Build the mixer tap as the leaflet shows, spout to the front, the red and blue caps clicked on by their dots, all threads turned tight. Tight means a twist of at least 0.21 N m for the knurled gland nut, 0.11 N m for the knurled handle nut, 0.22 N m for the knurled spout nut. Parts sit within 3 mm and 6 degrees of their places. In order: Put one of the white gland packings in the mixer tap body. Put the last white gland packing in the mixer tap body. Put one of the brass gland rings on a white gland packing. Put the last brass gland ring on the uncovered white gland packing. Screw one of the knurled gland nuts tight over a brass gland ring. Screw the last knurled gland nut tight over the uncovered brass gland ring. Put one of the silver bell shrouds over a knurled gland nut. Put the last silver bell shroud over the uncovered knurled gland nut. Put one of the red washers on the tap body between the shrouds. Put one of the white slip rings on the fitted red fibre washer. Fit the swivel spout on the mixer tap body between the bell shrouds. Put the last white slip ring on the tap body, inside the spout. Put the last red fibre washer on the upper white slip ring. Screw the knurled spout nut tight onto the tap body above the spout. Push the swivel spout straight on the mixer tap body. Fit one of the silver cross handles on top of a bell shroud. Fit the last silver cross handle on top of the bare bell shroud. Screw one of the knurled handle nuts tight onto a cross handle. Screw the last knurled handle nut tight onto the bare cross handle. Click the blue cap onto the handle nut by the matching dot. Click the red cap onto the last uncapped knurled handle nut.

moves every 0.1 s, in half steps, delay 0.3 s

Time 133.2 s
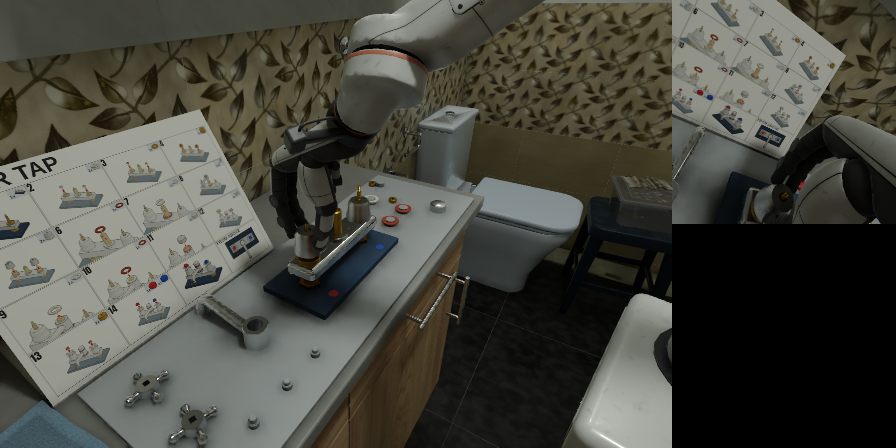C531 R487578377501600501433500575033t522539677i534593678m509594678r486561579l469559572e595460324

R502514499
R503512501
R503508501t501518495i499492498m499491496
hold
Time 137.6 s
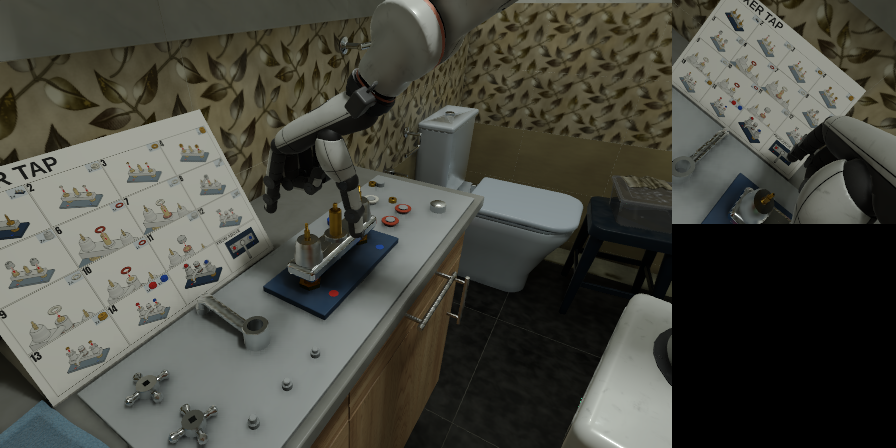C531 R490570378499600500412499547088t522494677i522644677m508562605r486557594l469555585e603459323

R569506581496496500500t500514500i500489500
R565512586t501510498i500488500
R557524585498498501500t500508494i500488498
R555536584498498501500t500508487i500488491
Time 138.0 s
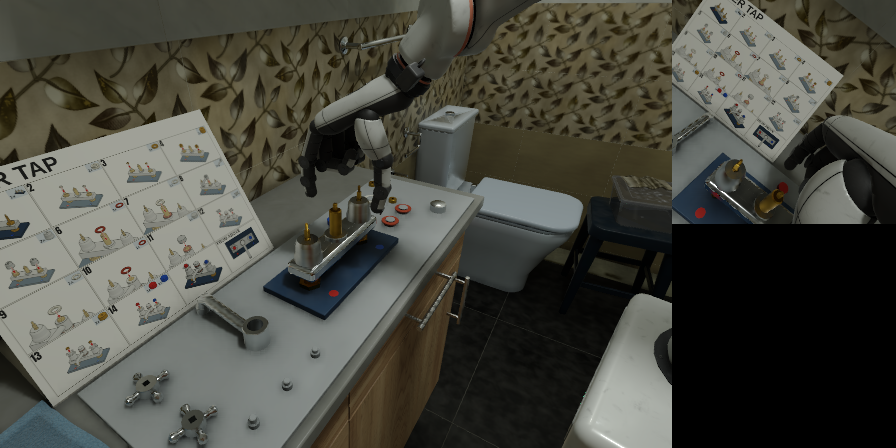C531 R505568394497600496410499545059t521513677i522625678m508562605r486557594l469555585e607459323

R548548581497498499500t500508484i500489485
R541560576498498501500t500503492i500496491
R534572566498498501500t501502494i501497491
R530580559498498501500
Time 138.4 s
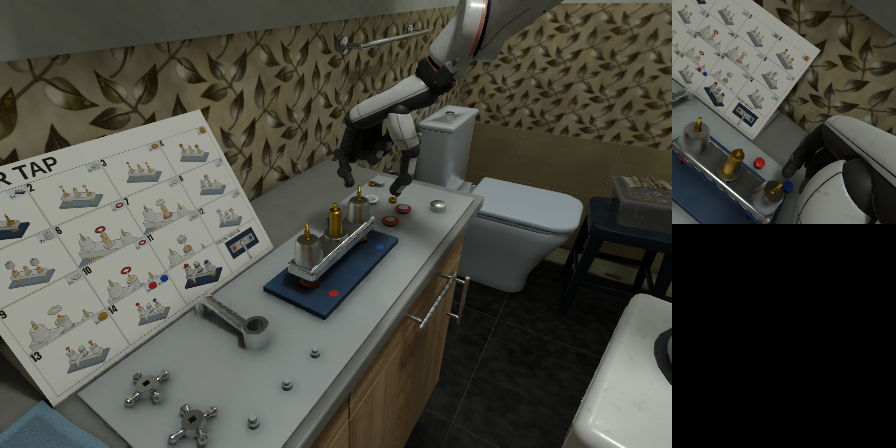C531 R517575412496600493410500543037t522527667i522608672m508562605r486557594l469555585e602461334

R524580546498498501500
R516574532
R511562521501498502500
R507548514499498503500
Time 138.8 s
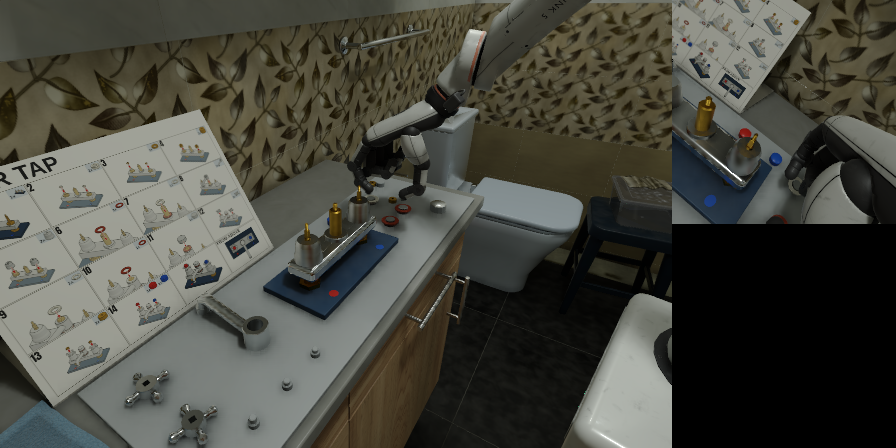C531 R523589425496599490409500541032t523530659i523603661m508562605r486557594l469555585e597465347

R505530509
R504516503500500500500
hold
hold
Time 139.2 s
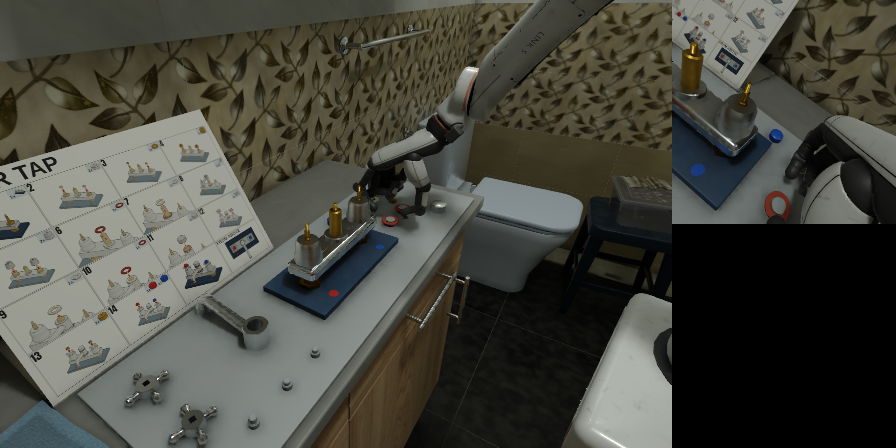C531 R526604431494599487408500540031t523530658i523603660m508562605r486557594l469555585e594472360

hold
hold
hold
R501498497
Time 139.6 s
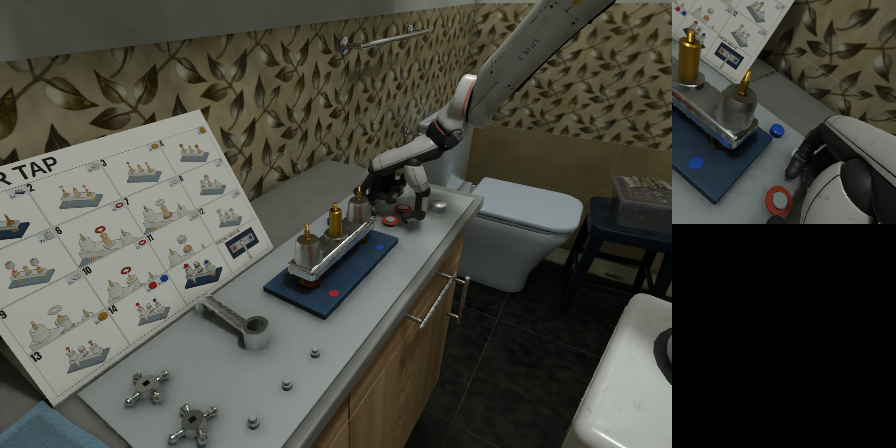C531 R526605431495599487408500540031t523530658i523603660m508562605r486557594l469555585e593472361

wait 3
R501504497t501505497i501495497
R502508495
R504508495
R504506498i500497499
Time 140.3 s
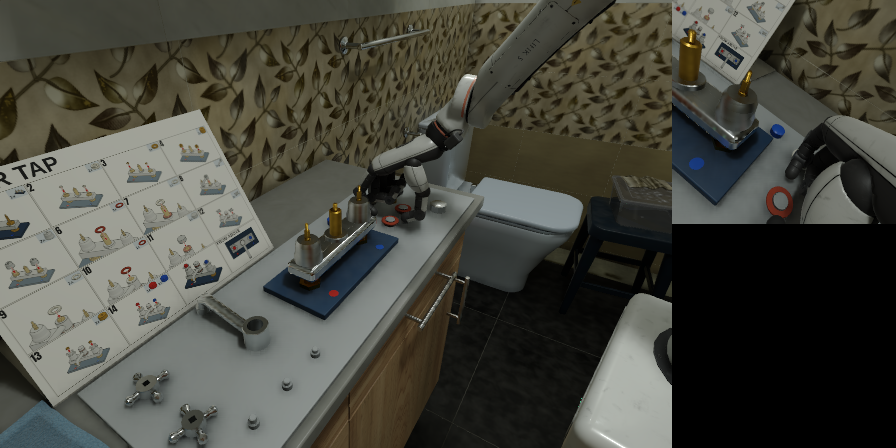C531 R526605431495599488408500540031t523530658i523603660m508562605r486557594l469555585e593472361

Ri501494500
Rt499497501
Rt499496502i500495500
Ri500494499
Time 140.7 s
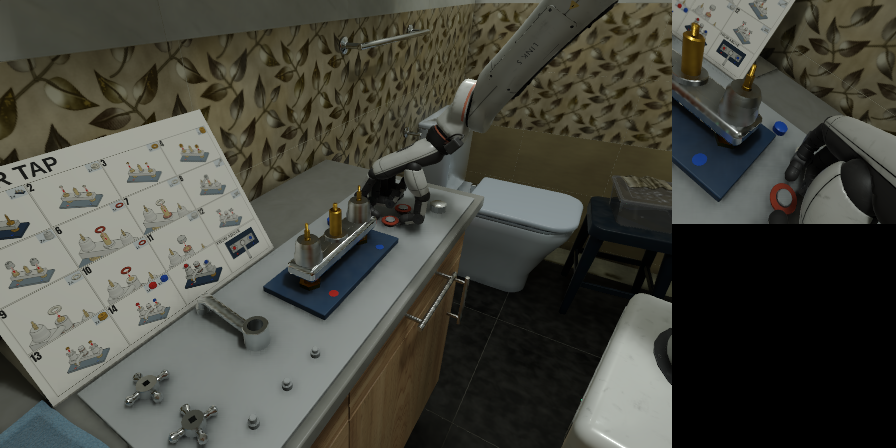C531 R527607430495599487408500540023t524535655i524596657m508562605r486557594l469555585e593473362

Ri500494500
Rt500499500i501495500
Rt500500499i500499500
Rt500503499i500498498m500500499r500500498l501500499
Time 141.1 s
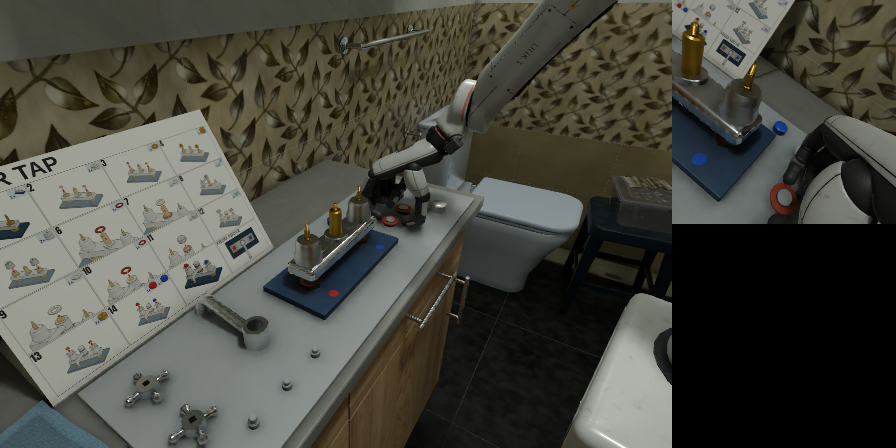C531 R527607430495599488408500540024t523531657i525590657m508562605r486557594l469555585e593472361

Rt500504499i500497498m501500495r500500496l501501496
Rt501506498i501494498r500500496
Rt501505498i501494499m500500495r500500496l501501496
Rm500500496r500500496l501501497
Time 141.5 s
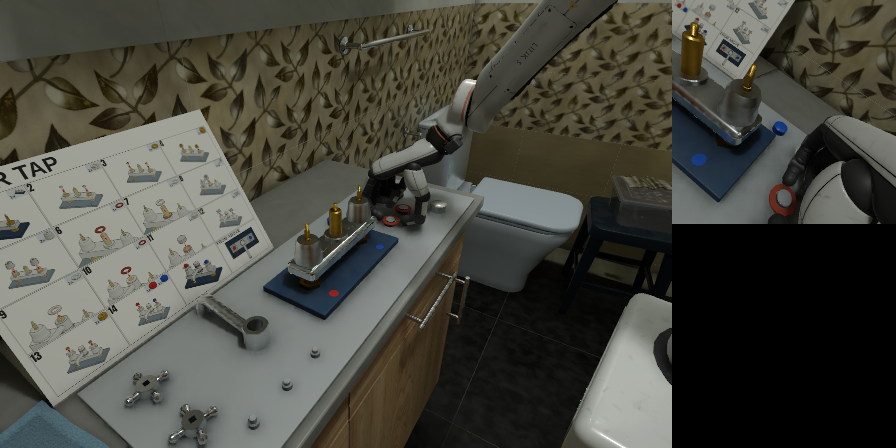C531 R526607430495599488408500540021t523533656i525589656m509562603r486557592l470556583e593473361

Rm500500496r500500496l500501497
Ri501495498m500500496r500501496l500500497
Rm500500496r499501496l500501497
Rm500501497l500501497
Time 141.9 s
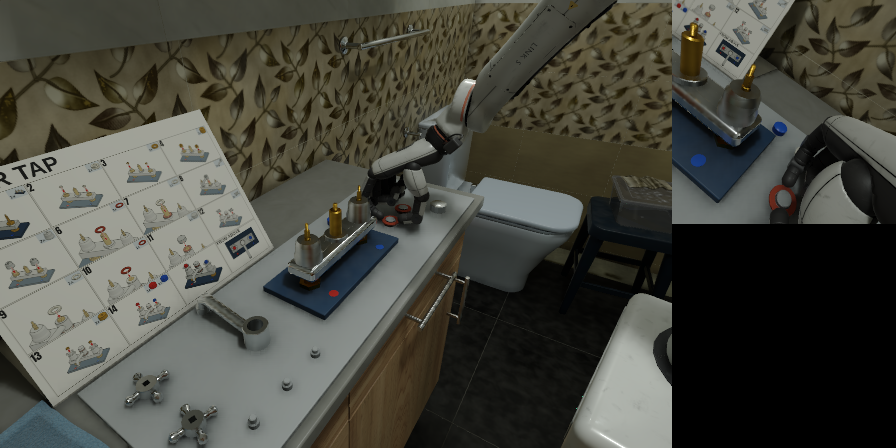C531 R526607431495599488408500540017t523537654i525588657m509562597r486557587l470557579e593472361

Rm500501497r499502498
hold
Rr500502499
R503496496
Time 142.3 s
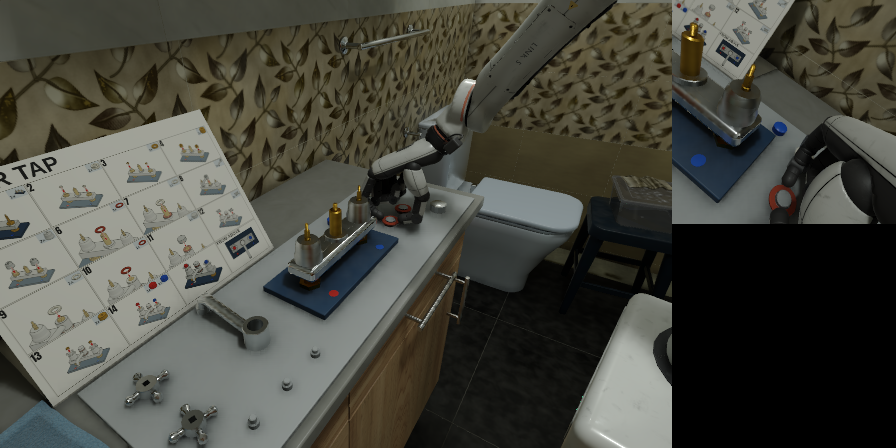C531 R526607431495599488408500540017t523537654i525588657m509563592r486559582l469558575e593472361

R503490496r500501499
R503480496
R504472498
R504462498500494500500
R499450498500488500500i500498499m500500501
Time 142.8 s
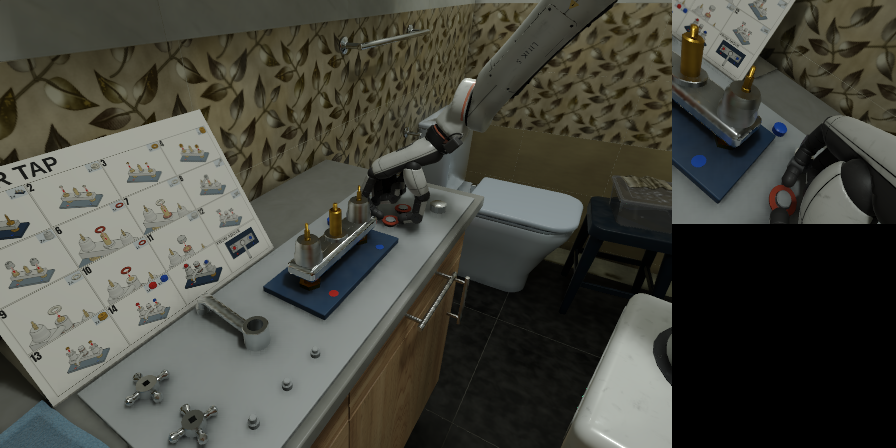C531 R526606430495599488408500540017t523537654i525588657m509563591r486560582l469558574e593472360

R494436492500486500500i500497499m500500502r500500501l501500501
R489420483498484501500
R478414471498484501500t500503499
R466412459500486500500m500500499r500500499
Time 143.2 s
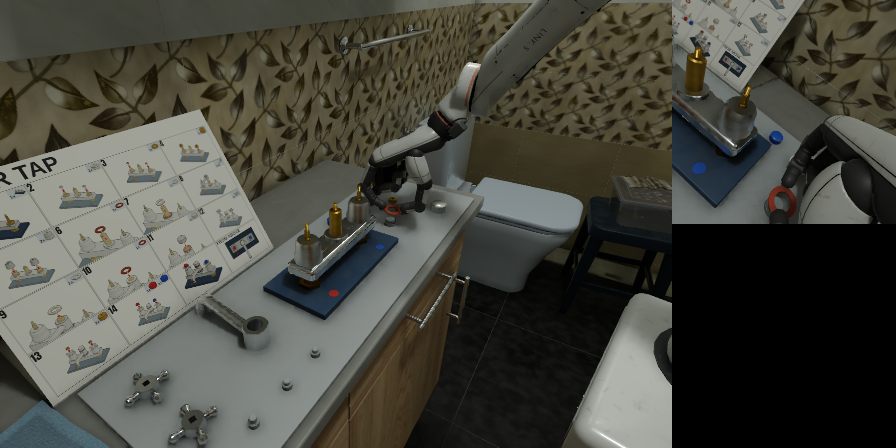C531 R526597430495599488406500534018t524536655i525586656m509563592r486560582l469558574e596469356

R451420444499484498500l500500499
R440436432497484499500
R435458421498484501500
R434474415498484501500
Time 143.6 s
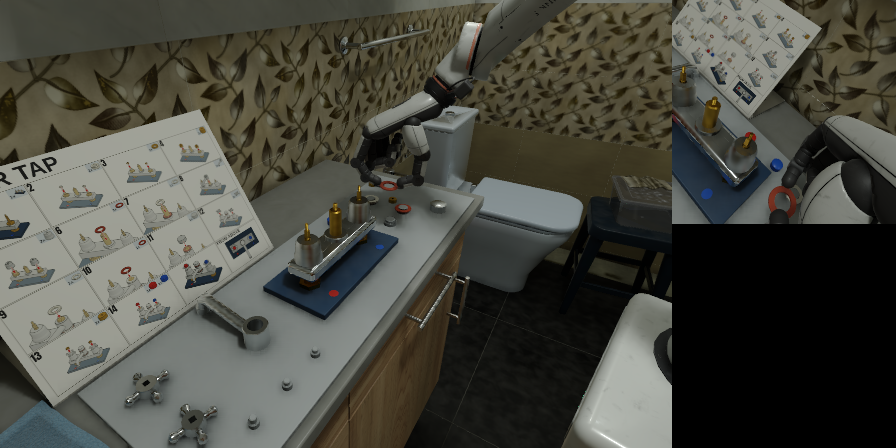C531 R520579423496599488403499524018t523536655i525586657m509563592r486560582l470558575e597465346

R442490418498484501500
R450500425498484501500
R463506441498484501500
R469508453498484501500
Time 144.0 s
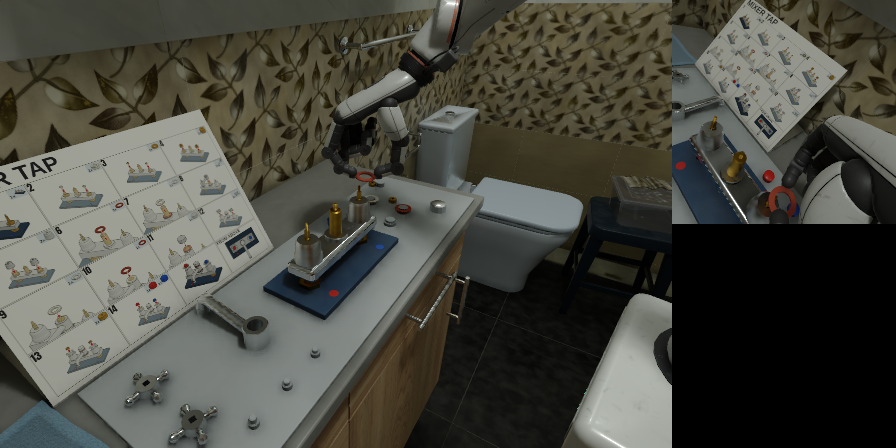C531 R506571406499599487401500512018t523536655i525586657m509563592r486560582l469558574e596463339

R479508468498488501500
R488506481499492503500
R496502493499494503500
Rt500502499i500498499m500500502r500500501l501500501
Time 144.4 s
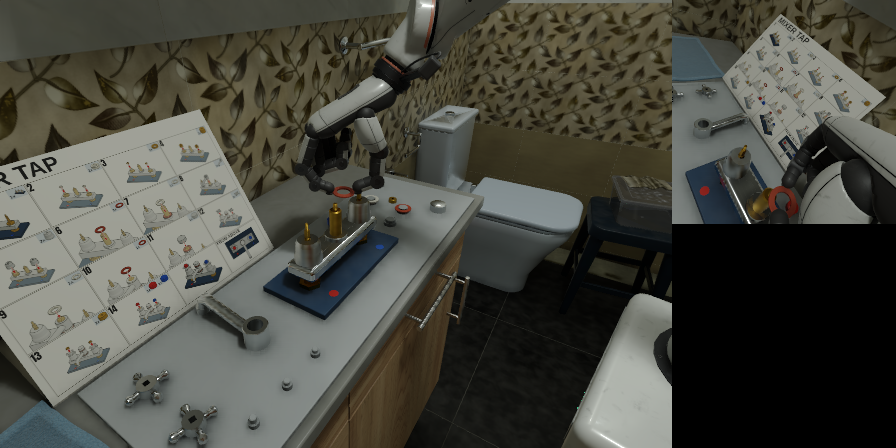C531 R498572394501599487400501500018t523536655i525586657m509563592r486560582l469558574e593463339

R503498501498500501500m500500503r500500502l501499502
Rm500499503r500499503l501499503
R502500499m500499502
hold
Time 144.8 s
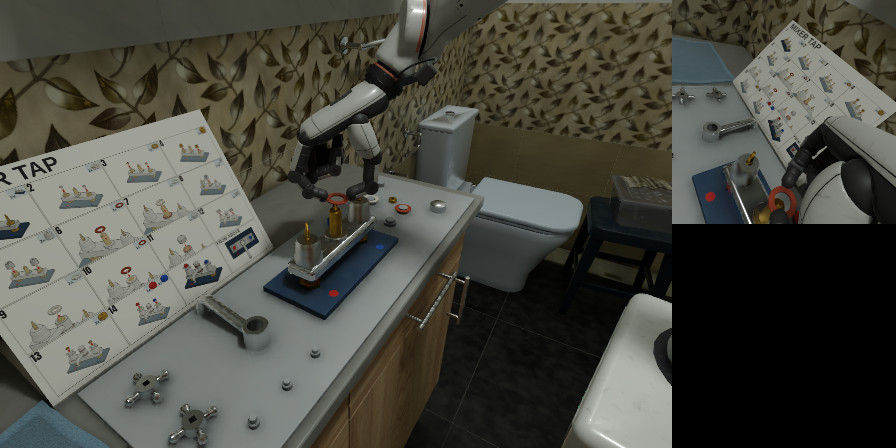C531 R497573393501599487400500496018t523536655i525586657m509563593r486560582l469558575e593463339

R500500500
R496502502499500494500
R494508501497500490500
R496514500
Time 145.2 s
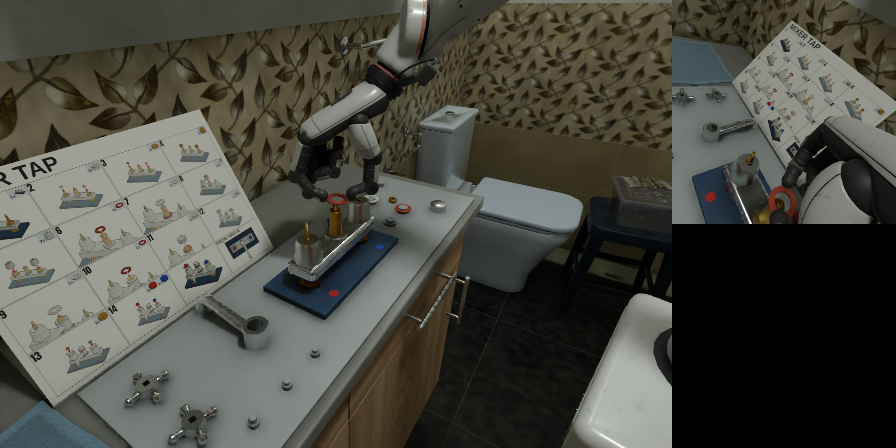C531 R497573393500599486400500497017t523536655i525586657m509562595r486559585l470557577e592464340

R500516500
R504516500
R504516498
R502510499
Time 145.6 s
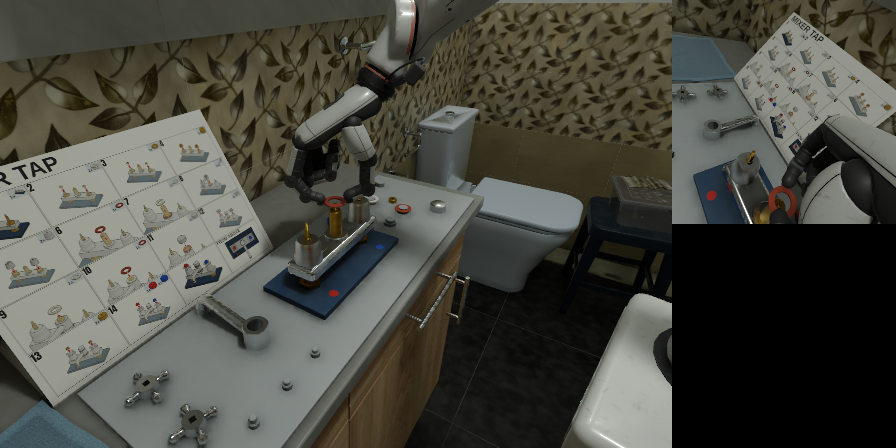C531 R496576393505599485400505497017t523536654i525586657m509562595r486559585l470557577e589465342

R500502500
R500498500
R501500497
R504502498
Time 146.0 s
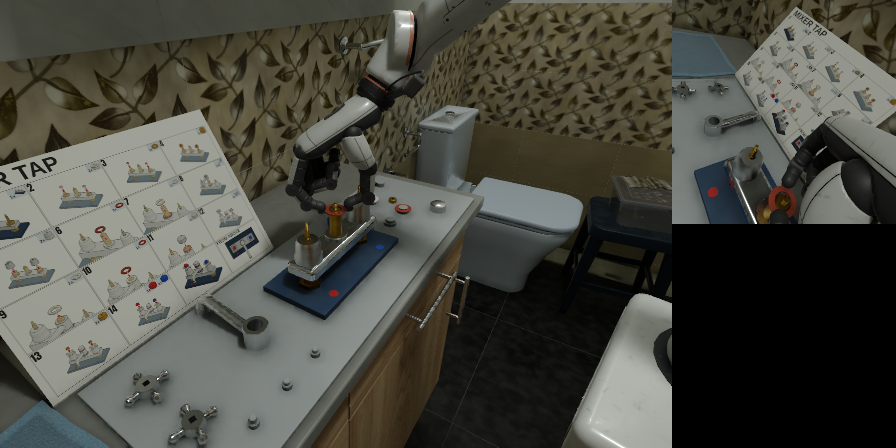C531 R496579393505599485400504497017t523536654i525586657m509562595r486559585l470557577e589465343

hold
R504500500
R503504501
R503512501
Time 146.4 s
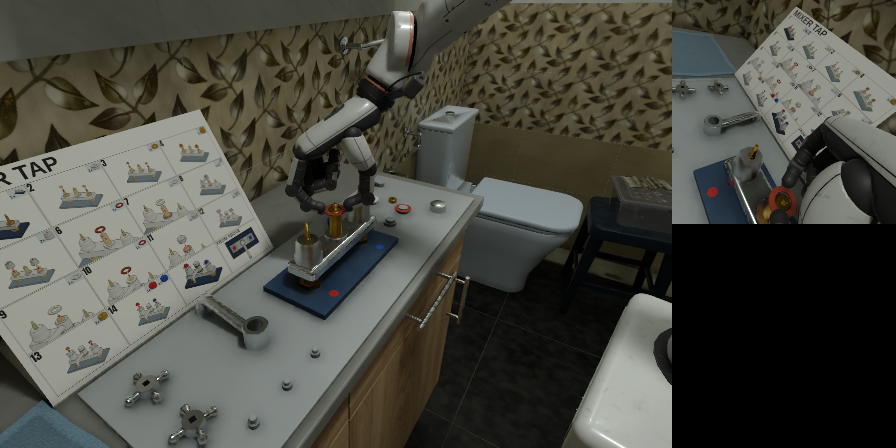C531 R496579393505599485400504497017t523536654i525587656m509562595r486559585l470557577e589465343

R502518499
R501520497
R502520499
R502522499
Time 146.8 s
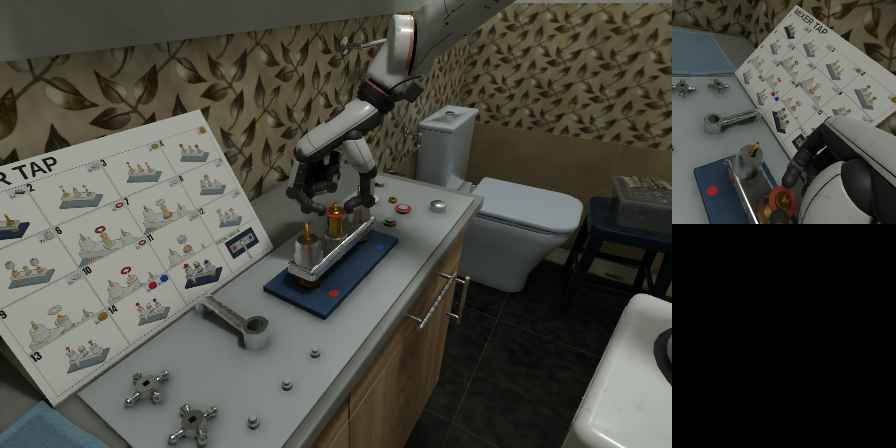C531 R496581393505599485400504497017t523536654i525587656m509562595r486559585l470557577e588466343

R502522499
R502520499
R502518499
R502514499
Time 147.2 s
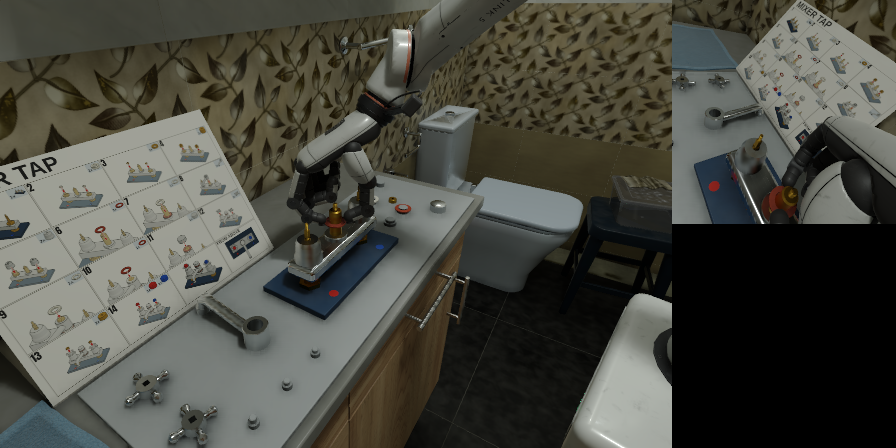C531 R496586393505599485400504497017t523536654i525586656m509562595r486559585l470557577e586467345

R504512498
Rm500500502r500500501
Rm500500501r499500500
Rt500503499m500500499r499500499l500500499
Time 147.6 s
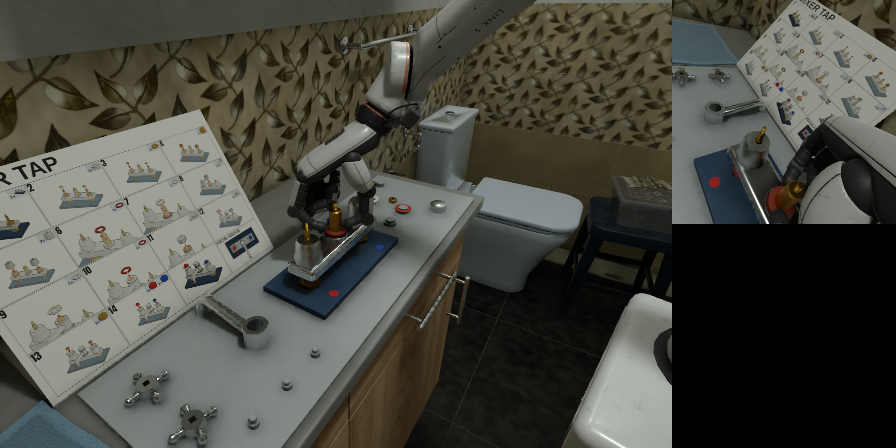C531 R496590393505599485400504497017t524536655i525586656m509562595r486559585l470557577e585468347

Ri501497500m500501498r500501498
Rt500502499i500498500m500500499
R501500497t500501500i500499500m500500501r500500501l501500500
R501498497t500499500i500501500l500500501
Rt500498500i500502500
Rt500497500i500503500
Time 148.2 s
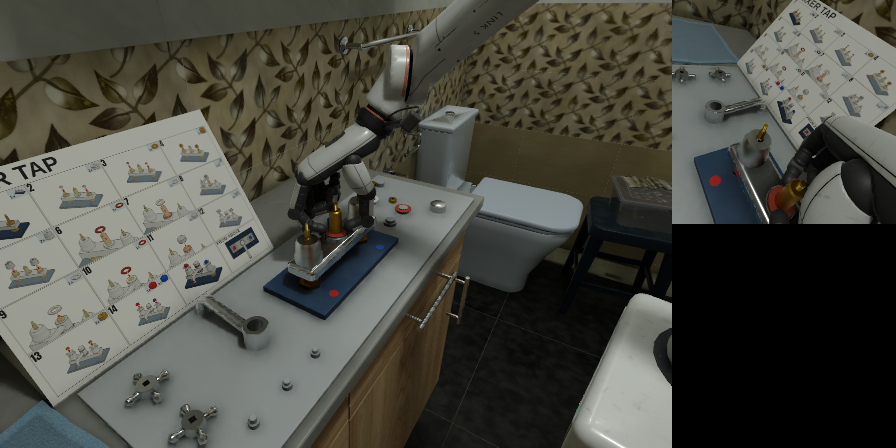C531 R496590393505599485400504497018t523536655i525586656m509563595r486559584l469557576e585468347

Rt499497500i499503500l501500500
R504496498t499495501i498510500m500499503r500499502l501500502
R506486499502502499500t497494508i498514504m500500504r500500503l501498504
R512474501t497497505m500501507r500501504l501498504
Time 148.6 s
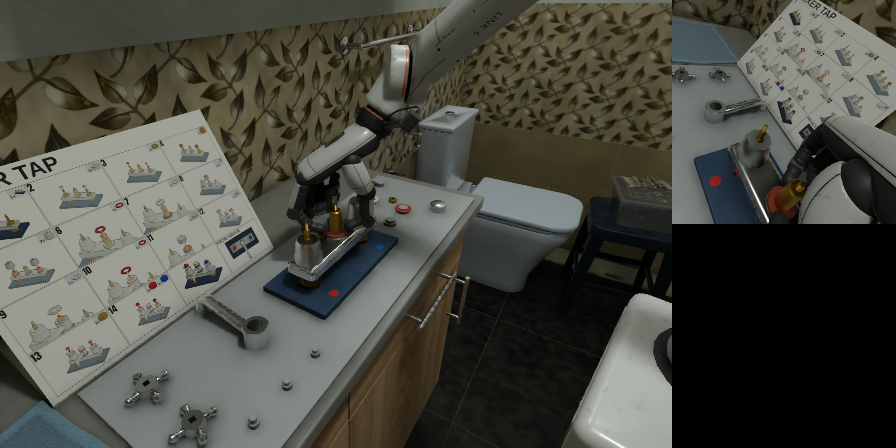C531 R496590393505599485400504497021t523533655i525589656m509563596r486559585l469557577e585468347

R525462505501502502500t500501501m500500506r500500503l501499504
R539456518501504502500m500500507r500500503
R544458547501504502500m500499503r500500503l500500502
R542468573r500499502l500500502
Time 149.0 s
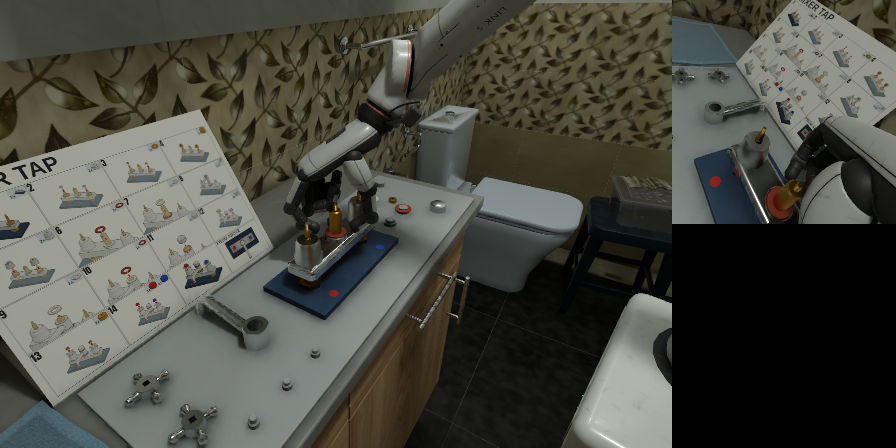C531 R498587393505599485400505498034t520528660i523603660m509563602r486559589l470555581e588466344

R532484594500502500500r500499502
R521500602500502500500
R511518605500502500500r500499501
R505536601501504502500
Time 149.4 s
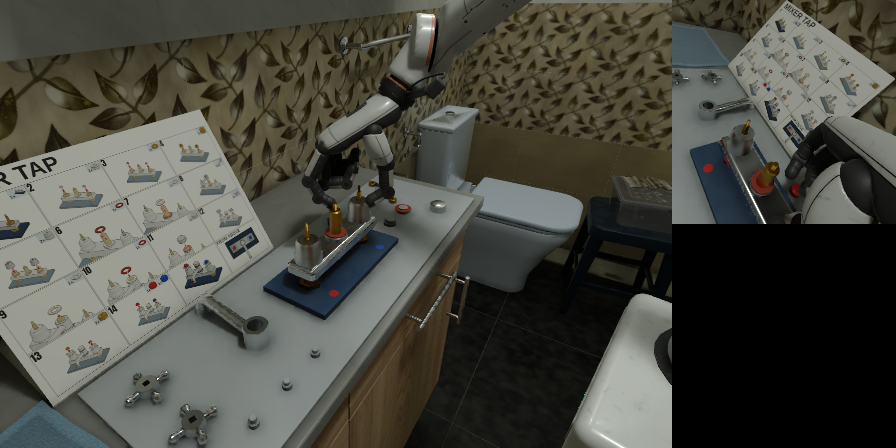C531 R506579405503599486400503500031t522530658i523603660m509562606r486558592l469555584e591466348

R503554593
R504564577
R503568559504504503500
R505566545
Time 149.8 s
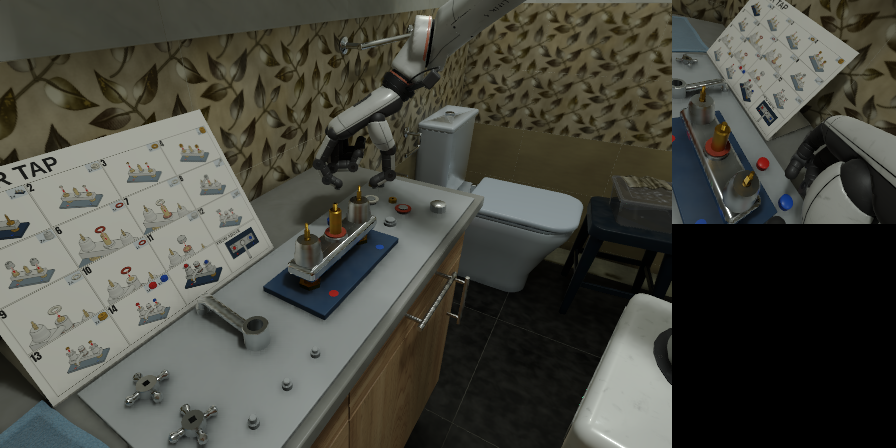C531 R508585428502599485400502502032t522530658i523603660m509562606r486557594l469555585e586476364

R503554528504504503500
R504542516
R505526509504502503500
R502514504504502503500
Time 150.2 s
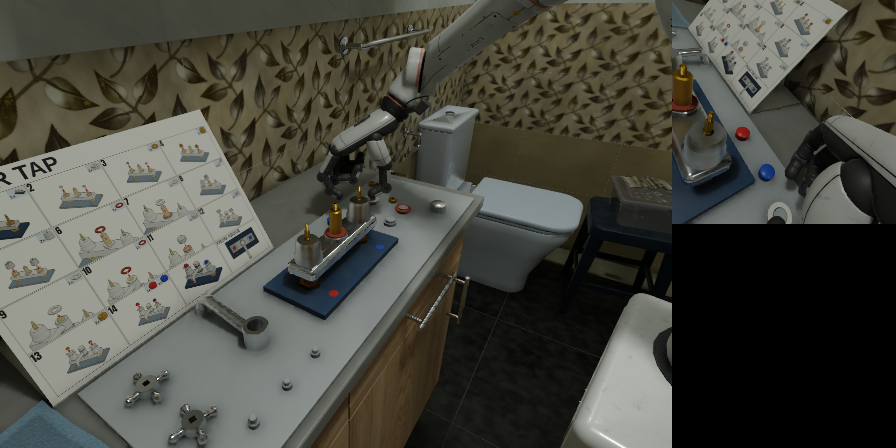C531 R508599440501599485400501504032t522530658i523603660m509562606r486557594l469555585e583486374

hold
hold
hold
R502498499
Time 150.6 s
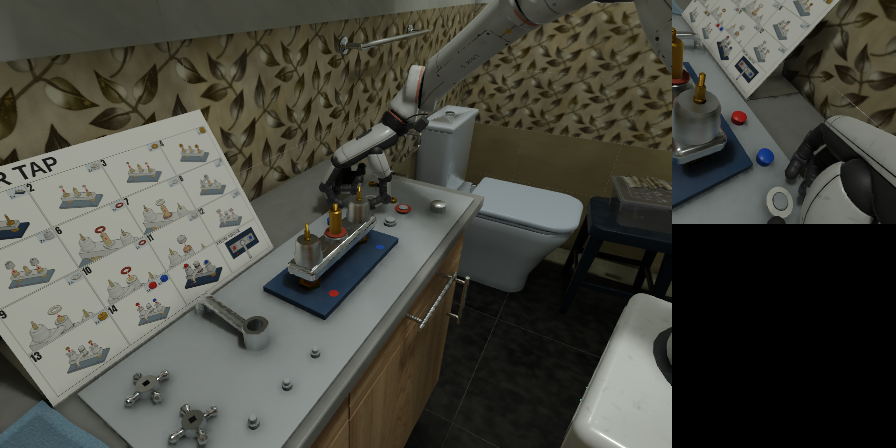C531 R509605442499599486400500505032t522530658i523603660m509562606r486557594l470555585e583487376

R502500499t501504496i500497496
R504504498t502505496i501495496
R504508498
R504508498t501502500i501496500
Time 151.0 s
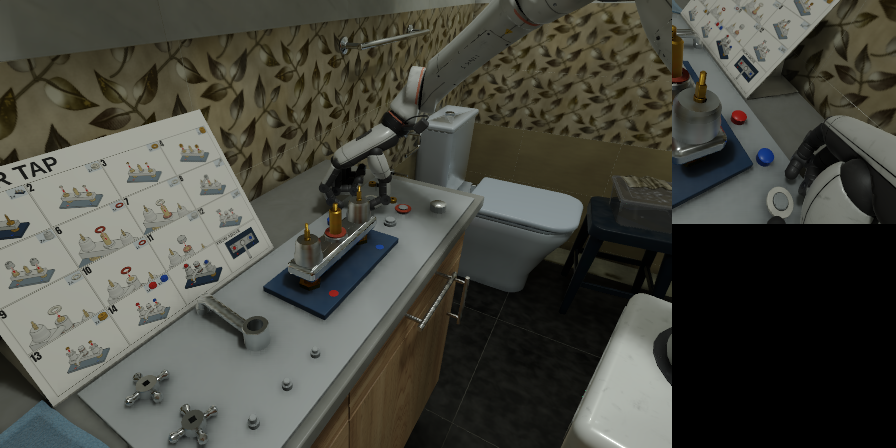C531 R508605442499599487400500505030t522531657i523602659m509562606r486557594l470555585e583487376

R502506499i500495500
Rt500501500i500495500
Rt500506500i500495500
Ri501495500
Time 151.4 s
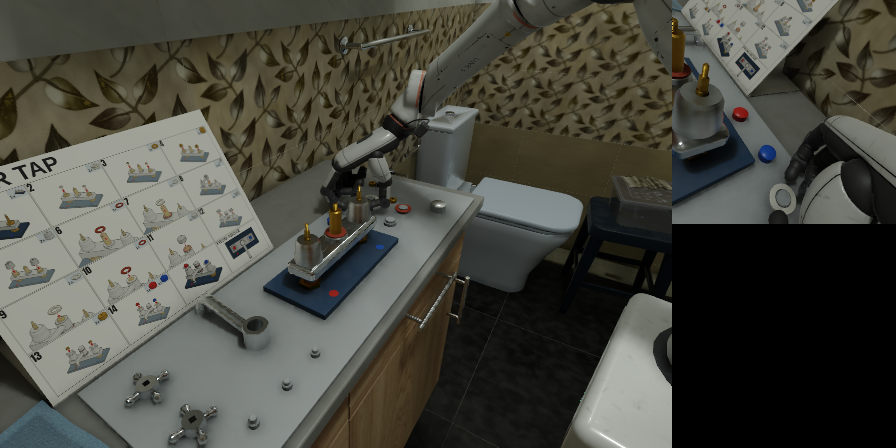C531 R509607442499599486400500505023t524535655i524596657m509562606r486557594l470555585e583488377

Ri501495500
Rt500498500i500499500
Rt500500499i500498499m500500498r500500499l501500499
Rt500502498i500497498m500499495r500500496l501501496
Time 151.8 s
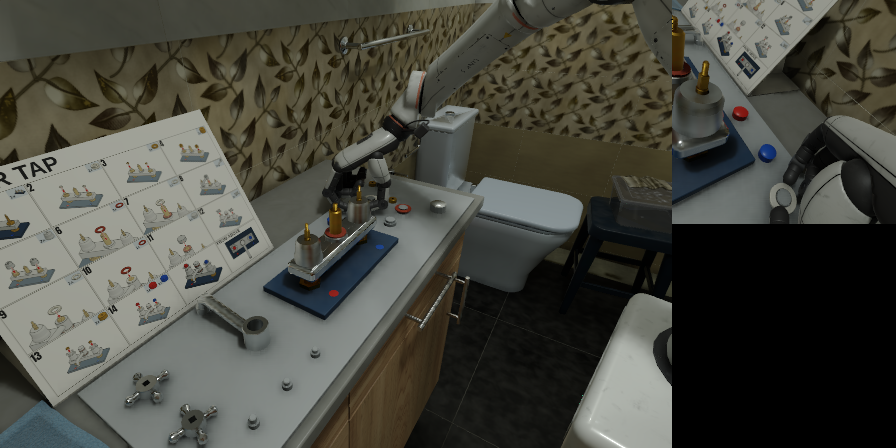C531 R509607442499599487400500505016t524539655i525591657m509562606r486557594l470555585e583488377

Rt501504498i501495498
Rt501504499i501496499m500500495r500500496l501501496
Rt500503499i500497499m500500495r500500496l500501497
Ri500497499r500501496l500501497
R502492499m500501498
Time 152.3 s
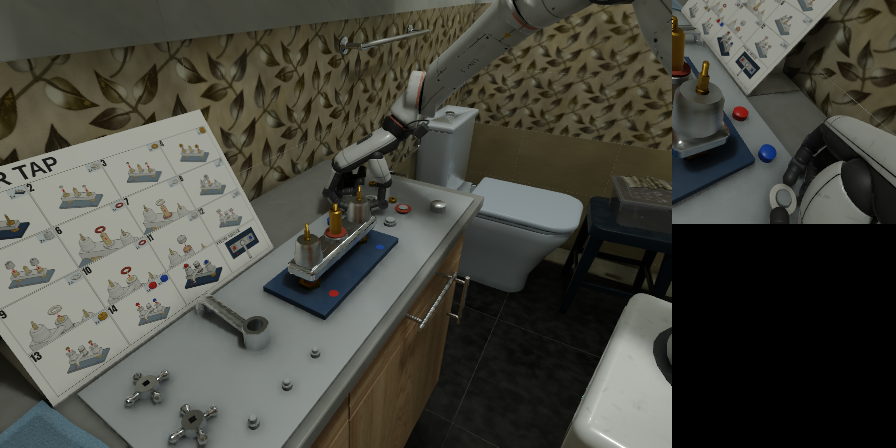C531 R509607442499599487400500505016t524538654i525590656m509561601r486557590l470556581e583488377

R502484499r499501499
R502476499
R502470495
R503460487
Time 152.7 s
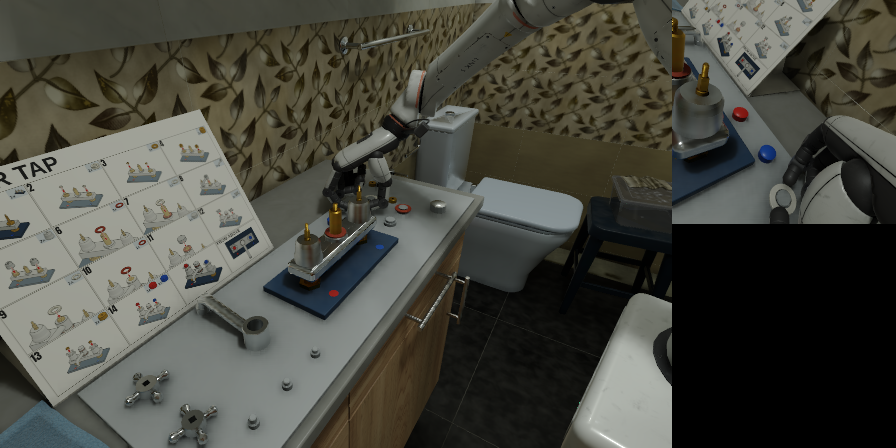C531 R509606442499599487400500505017t524538654i525590657m509562596r486558586l470557578e583487376

R501450477500498500500
R497434463500496500500
R493428452499496498500
R487424439499496498500i501496499
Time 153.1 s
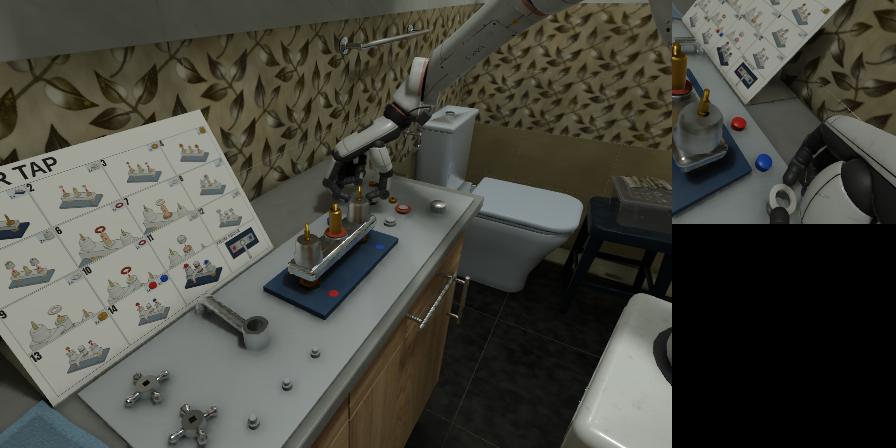C531 R509597440499599487400499505017t524538654i525590657m509562596r486558586l469557578e585483372

R481426429t501504499m500500499r500501499l501500499
R478434422497496499500i501495498m500500498r500502498
R478442414m500501497r500501497l500501498
R480454409497496499500m500501497r500501497l500501498
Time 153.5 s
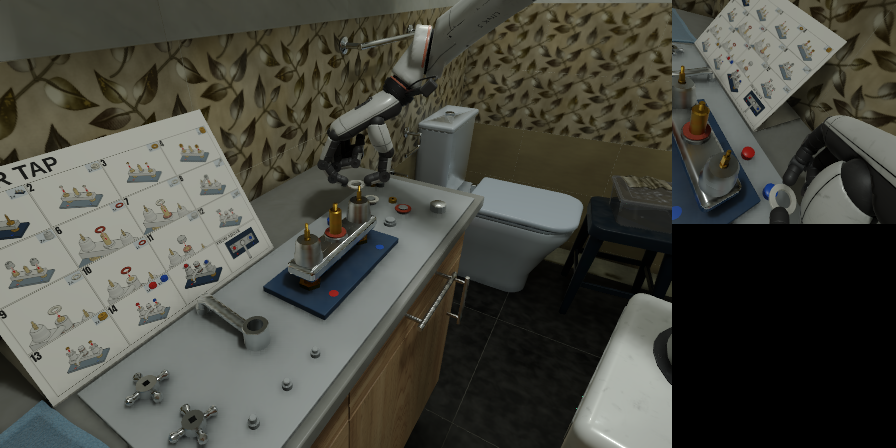C531 R506581428499599488400500503017t524538654i525590657m509562596r486558586l470557578e588473360

R481464406498496501500t500505499l500501498
R483480410498496501500r500501498
R485494422
R487508439497496499500
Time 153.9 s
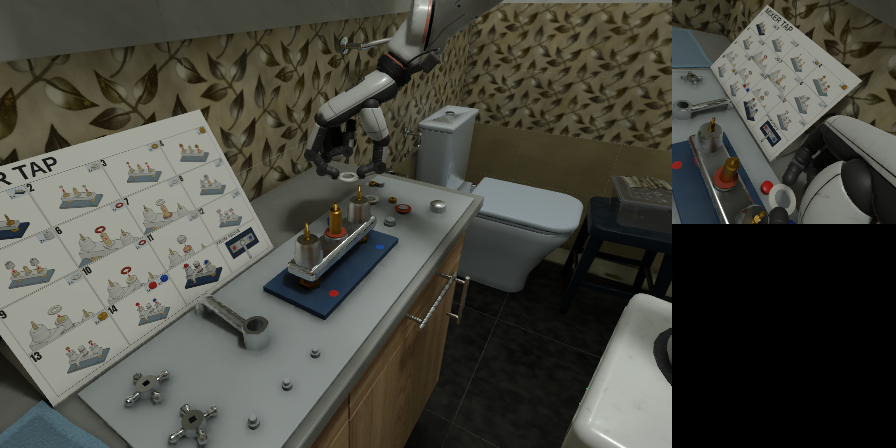C531 R502571408500599487400500500017t524538655i525590657m509563593r486559583l469559575e592466346

R489514456
R492512475498498501500t500504498m500500499
R495508487t499503499i500497499m500500501r500500501
Rm500499502r500499502l501499502
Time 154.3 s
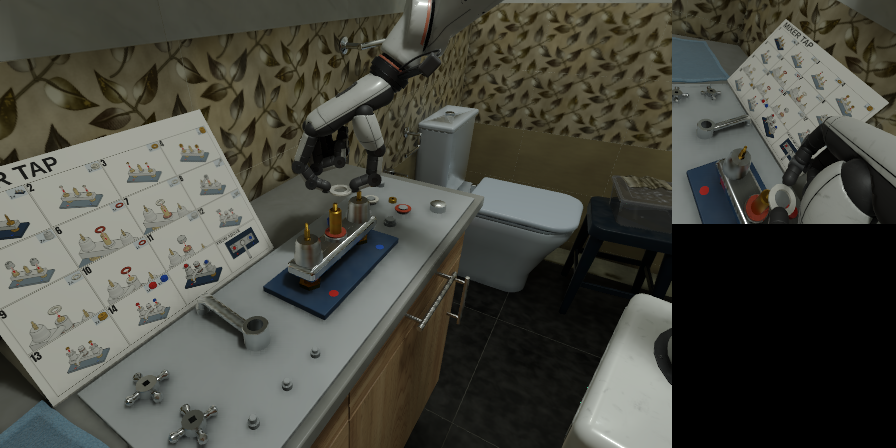C531 R499572396501599487400500498017t524538655i525590657m509563592r486560582l469559574e593463340

Rt500503499m500499503r500499503
Rl501499502
Rm500500502r500500502
hold
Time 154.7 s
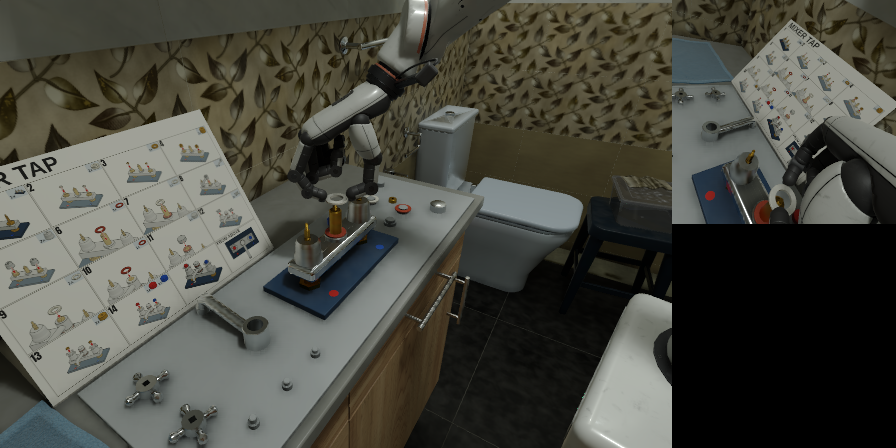C531 R498573393500599486400500497017t523538655i525590657m509562595r486559584l469558576e593463339

hold
R503498501
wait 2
R499502498
R497506499
R499510498
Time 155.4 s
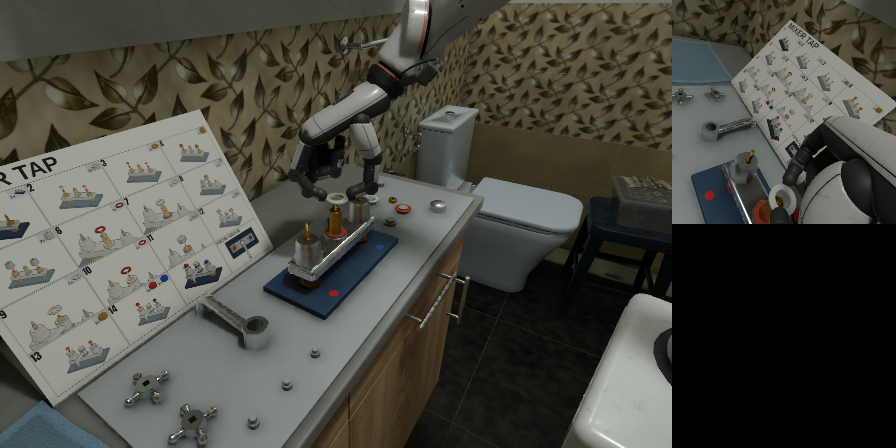C531 R498573393500599486400500497017t524538655i525590657m509562596r486559585l470557577e593463340

R502514499
R502516499
R502516499
R500510500
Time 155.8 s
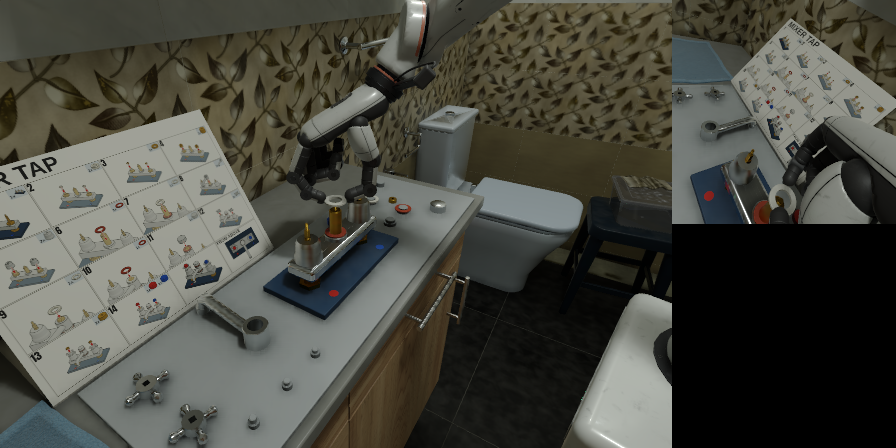C531 R497575393500599486400500497017t524538655i525590657m509562596r486559585l470557577e592464340

hold
R502500499
R503500496
R504500498
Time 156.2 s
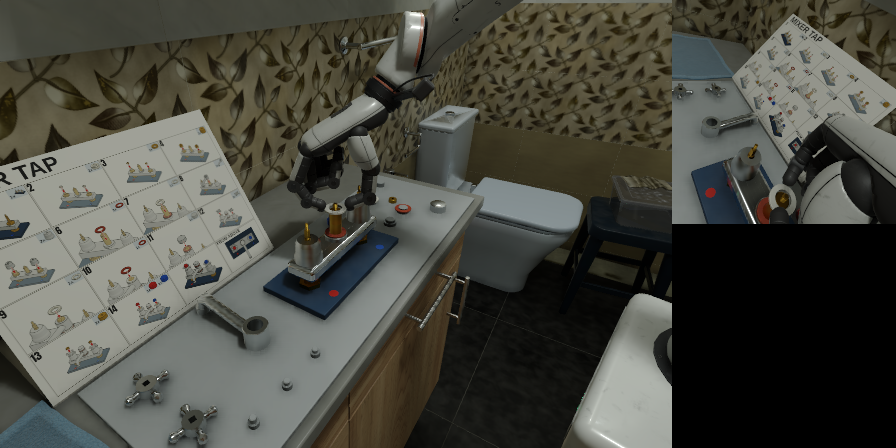C531 R497578393500599486400500497017t524538655i525590657m509562596r486559585l470557577e591464341

R506500499
R504502500
R503502501
R503510501
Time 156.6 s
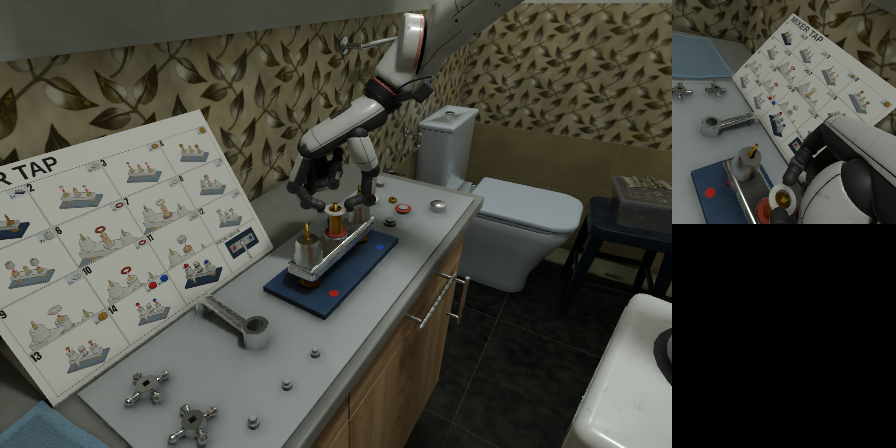C531 R497579393500599486400500497017t524538655i525590657m509562596r486559585l470557577e591464341

R502516499
R501520497
R502518499
R502518499
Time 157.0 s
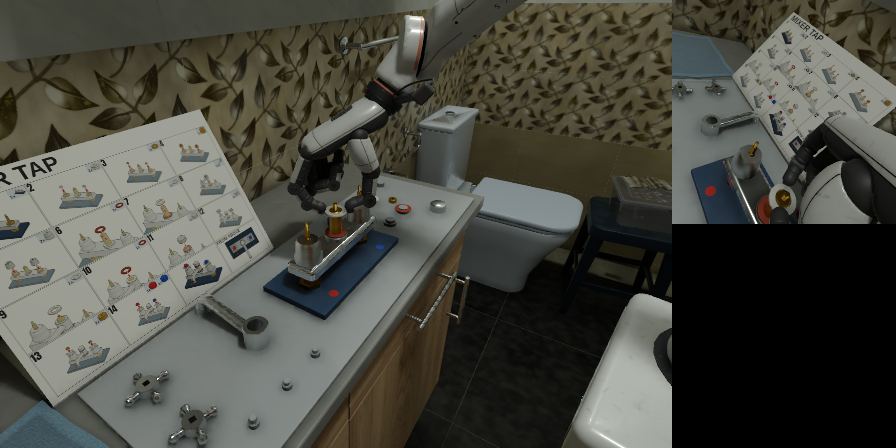C531 R497581393500599486400500497017t524538655i524590657m509562596r486559585l470557577e590465342

R502520499
R502520499
R502518499
R502512499
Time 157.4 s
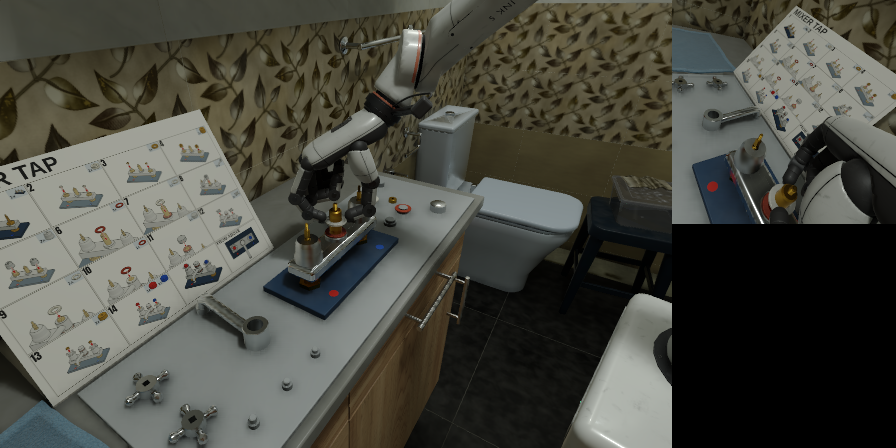C531 R497585393500599486400500497017t524538655i525590657m509562596r486559585l470557577e588466344

R502508499
R504506498
Rl500500501
R503502496t500504499i501496498r500500499l501500500
